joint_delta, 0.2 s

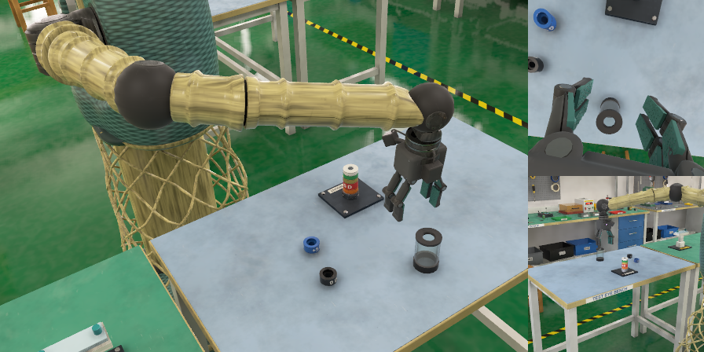R joints 98 -4 76 67 108 81 -108, 762 284 133, -10 1 -100, 7 100 0, 76. Torso joints 638. Base. Camera 1416 -326 852, -74 33 -59, 46 88 -9

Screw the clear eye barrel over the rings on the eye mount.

R492487501464466505312500 B500500500
